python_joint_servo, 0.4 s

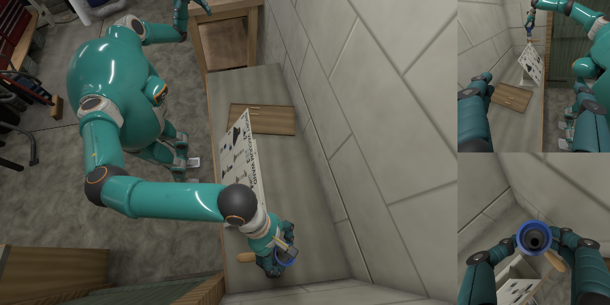R joints 107 87 -88 58 -93 70 -57, 589 -644 1130, 43 -34 -84, -61 -79 1, 41, tips 0 -29 144, 12 30 147, -12 29 146. L joints 37 47 43 126 -58 99 -108, 319 247 1197, 23 -92 -32, -97 -21 -11, 126, tips 0 75 145, 12 -74 147, -12 -74 147. Torso joints 466. Base. Camera 503 -644 1697, -7 44 -89, 100 -1 -8
right.servo_j([1.866, 1.525, -1.542, 1.018, -1.631, 1.227, -0.988])
right.gripper.move(0.041)
right.move_thumb(0.000, -0.029, 0.144)
right.move_index(0.012, 0.030, 0.147)
right.move_middle(-0.012, 0.029, 0.146)
left.servo_j([0.643, 0.823, 0.747, 2.191, -1.012, 1.731, -1.886])
left.gripper.move(0.126)
left.move_thumb(0.000, 0.075, 0.145)
left.move_index(0.012, -0.074, 0.147)
left.move_middle(-0.012, -0.074, 0.147)
torso.move(0.466)
base.move(0.000, 0.000, 0.000)

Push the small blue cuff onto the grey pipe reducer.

right.servo_j([1.861, 1.527, -1.543, 1.022, -1.631, 1.223, -0.986])
right.gripper.move(0.044)
right.move_thumb(0.000, -0.031, 0.144)
right.move_index(0.012, 0.032, 0.147)
right.move_middle(-0.012, 0.031, 0.147)
left.servo_j([0.640, 0.820, 0.745, 2.190, -1.014, 1.732, -1.888])
